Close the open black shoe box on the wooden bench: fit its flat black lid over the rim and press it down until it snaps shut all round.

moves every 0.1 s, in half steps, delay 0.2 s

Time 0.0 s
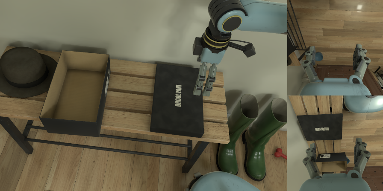C556 R549646366500600500489500401104e629595373 L480627224499600500490500401104e555596216

hold
R500502500 L500504500
R500512500e500512500 L500512500e500514500
R501526498e501526503 L503526499e500528500
R503540499e501538503 L503540499e500544500
R502548501e500544500 L500550500e500548500
R502558501e500548496 L500558500e502550501
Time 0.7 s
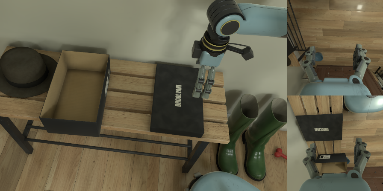C556 R549651366500600500489500401104e629600373 L480632224499600500490500401104e556601216

R500552500e499546497 L500552500e500548500
R501546498e499542502 L502546501e500548500
R500540500500500500500e500540504 L500542500500500500500e497546501
R502544501e500540504 L500546500e497546501
R500540500e499540506 L500544500e498546499
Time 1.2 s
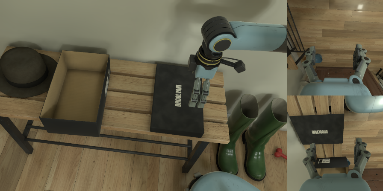C556 R549664366500600500489500401104e629611373 L481645224499600500490500401104e556613216

R501540498e500540504 L503548499e500548500
R500540500e500540504 L504552500499500497500e500548500
R500546500e500540504 L505558499e500548500
R500544500e499540506 L504556500500500496500e500548500
R500544500e500540504 L507558500e501550498
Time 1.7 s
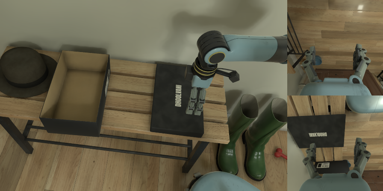C556 R549675366500600500489500401104e629621374 L481659224501600499490500401104e556626216

R500540500e499540506 L507558500500500496500e503550499
R500540500e498538508 L507558500e502550501
R500534500e497536512 L505550499499500497500e499548502
R497524501e498530515 L505536499499500497500e497542501
Re498516511 L503516499e497524501
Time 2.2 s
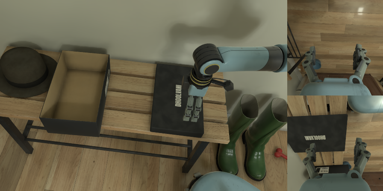C556 R549686366500600500489500401104e629631376 L483673224504600499490500401104e556638216

R500502500
hold
hold
R500502500
R500502500499500502496 L500502500
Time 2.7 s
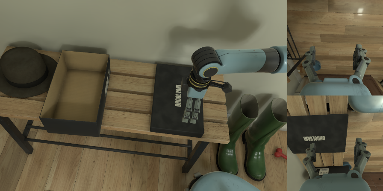C556 R549687366500600500489500401104e629633377 L483675224505600499490500401104e556641216

R497506489493500503500
R496510475488498505490
R493518456479496508500
R493524445470496512491
R493526438464498514500
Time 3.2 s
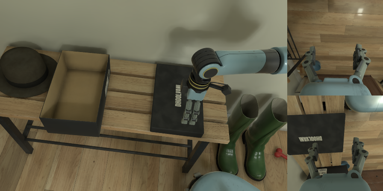C556 R548689361496600492491492401093e630633376 L483675224505600499490500401104e556641216

R493522433461498514490
R493518433461500514500
R497514435463504515489
R497510438463508515500
R496506440463510515490
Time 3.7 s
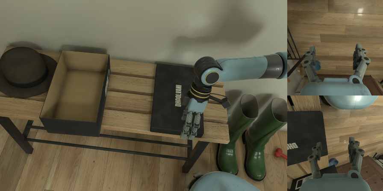C556 R546695345485591462494461408071e634633373 L483675224505600499490500401104e556641216

R495502446466512515500
R495500450467516516490
R496496456469518514500
R495496462469522514489
R492494470471524513500
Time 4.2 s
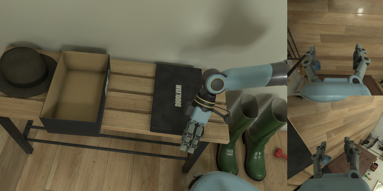C556 R545696332468574440491435424053e641633368 L483675224505600499490500401104e556641216

R494494475474526512489
R491494483478528510500
R493496489479532508490
R490496497482534508500
R492498502483534509490
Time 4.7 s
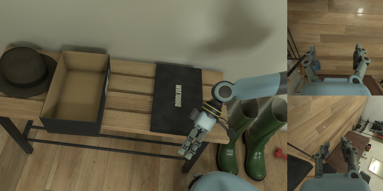C556 R542694326447555436483419444029e647632362 L483675224505600499490500401104e556641216

R493500508484534507500
R495502513486536503490
R496504519487538502500
R497504521490538501494
R498506527493538500500
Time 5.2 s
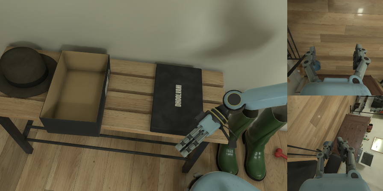C556 R541695328426544449473411463012e654631355 L483675224505600499490500401104e556641216

R499506530494538499494
R500508531492538498500
R504508533493538496500
R506510536495538497500
R508508537496538495500
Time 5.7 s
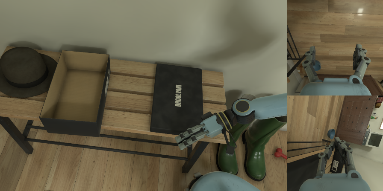C556 R541697336414543473461410480000e658629347 L483675224505600499490500401104e556641216

R510508538496540495500
R510506538496540495500
R513508538497538493500
R516506540496538495500
R518504541498540496500
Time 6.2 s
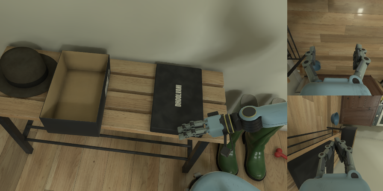C556 R543699346411546501454411498000e661628340 L483675224505600499490500401104e556641216

R518502541498540496500
R514504539499534497500
R510510541499528497500
R501516545498520499500
R493522547
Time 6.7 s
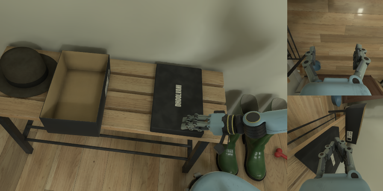C556 R547701356417549527453413515000e662628335 L483675224505600499490500401104e556641216

R494522538500504500500
R495516525
R497508512
hold
hold
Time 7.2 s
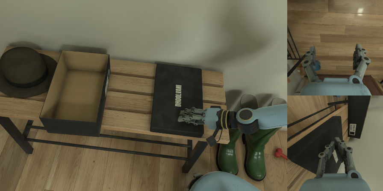C556 R546705364419549531454413518000e658631341 L483675224505600499490500401104e556641216

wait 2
R500500500
R498504499
R498510499
R498510499
R500508500
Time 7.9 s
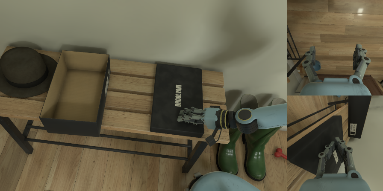C556 R546706364419549531454413518000e658631341 L483675224505600499490500401104e556641216

R500504500
R500504500
R500504496
R500504488
R500504481
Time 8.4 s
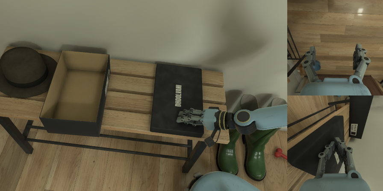C556 R545707364419549531454413518000e657632341 L483675224505600499490500401104e556641216

R498506476
R498506476
R498504480
R498504487
R500504493
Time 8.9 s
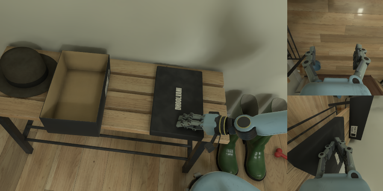C556 R545708359419549531454413517000e656633335 L483675224505600499490500401104e556641216

hold
hold
R500492500
R501486498500500500510
R498482480501498505509
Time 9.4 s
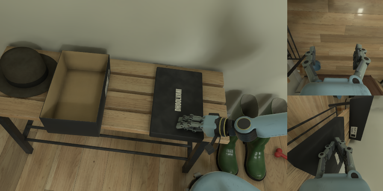C556 R545707358419550531454413518000e657632334 L483676224505600499490500401104e556641216

R496486456505496512500
R493488442504494516509
R493490442506494517500
R493492445506494517500
R495494446506494517518
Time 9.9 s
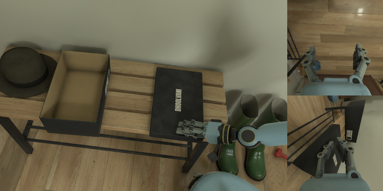C556 R544704348414540530462409513017e657632324 L483675224505600499490500401104e556641216

R500508456507498523500
R507526469510502529530
R515542483510504534500
R519548495510506534511
R517540510509504528500
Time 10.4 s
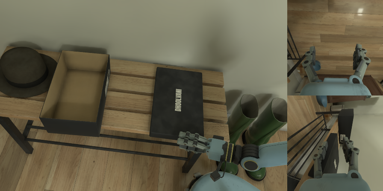C556 R545708339407518533483402506053e649636317 L483675224505600499490500401104e556641216

R513526522508504518500
R507514523504502509500
hold
hold
hold
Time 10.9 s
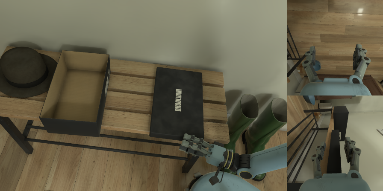C556 R548715342406502535498400501058e638642321 L483675224505600499490500401104e556641216

R502502515501502498500
R503502530
R503502530502502501500
R503502518
R502500508
hold
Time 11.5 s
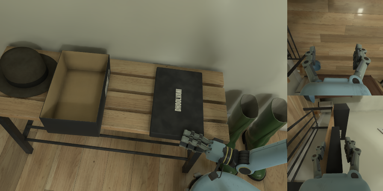C556 R548715347407502536498400500058e638643324 L483675224505600499490500401104e556641216

hold
R500500500500500500472
hold
hold
hold
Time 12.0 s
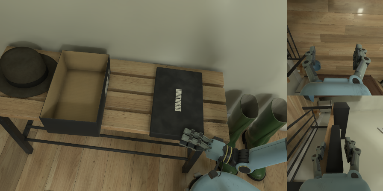C556 R548715347407502537498400500053e638643324 L483675224505600499490500401104e556641216

hold
hold
R500500500500500500494
R500496500
R500488500
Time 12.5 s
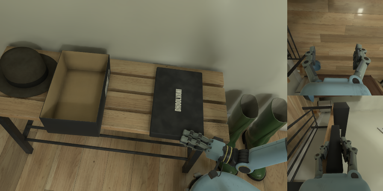C556 R548715347407502537498400500034e638643324 L483675224505600499490500401104e556641216

R500470500
R500452500
R502434501
R500428500
R501436498
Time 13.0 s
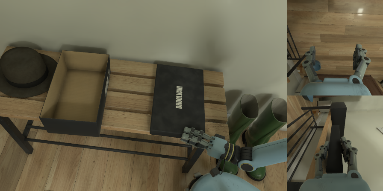C556 R548706347407502537498400501034e646638323 L483675224505600499490500401104e556641216

R500454500
R502476501
R500490500
hold
hold
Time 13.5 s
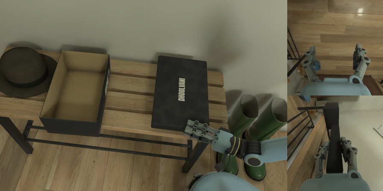C556 R548696347407502537498400501034e653634322 L483675224505600499490500401104e556641216

R499484509
R496464519
R484442523503498499500
R471430522
R451430513502498501500
